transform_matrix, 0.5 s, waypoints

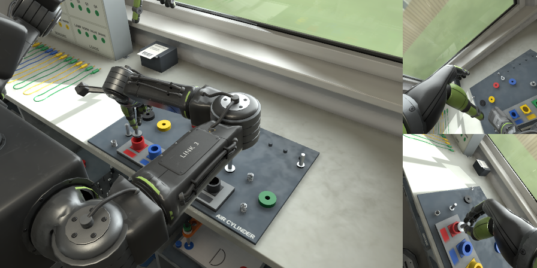R 410 134 114, -1 0 -100, 82 57 -1, 3, tips 15 36 124, 24 55 125, 6 54 125, -10 43 56, -22 42 51. L 490 86 425, 0 0 -100, -100 0 0, 96, tips 15 12 123, 21 -106 124, 4 -106 125, -13 -107 122, -28 -104 102. Base. Camera -62 -485 709, 59 48 -65, 61 -79 -2
right matrix: -0.574 0.819 -0.007 0.410 0.819 0.574 -0.001 0.134 0.003 -0.007 -1.000 0.114; gripper: 0.003; thumb: 0.015 0.036 0.124; index: 0.024 0.055 0.125; middle: 0.006 0.054 0.125; ring: -0.010 0.043 0.056; little: -0.022 0.042 0.051
left matrix: -0.001 -1.000 -0.002 0.490 -1.000 0.001 0.000 0.086 0.000 0.002 -1.000 0.425; gripper: 0.096; thumb: 0.015 0.012 0.123; index: 0.021 -0.106 0.124; middle: 0.004 -0.106 0.125; ring: -0.013 -0.107 0.122; little: -0.028 -0.104 0.102
base: 0.000 0.000 0.000

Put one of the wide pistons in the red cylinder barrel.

right matrix: -0.574 0.819 -0.010 0.406 0.819 0.574 -0.001 0.136 0.005 -0.009 -1.000 0.106; gripper: 0.000; thumb: 0.015 0.046 0.121; index: 0.023 0.049 0.123; middle: 0.006 0.049 0.123; ring: -0.011 0.042 0.057
left matrix: -0.001 -1.000 -0.003 0.490 -1.000 0.001 0.003 0.086 -0.003 0.003 -1.000 0.425
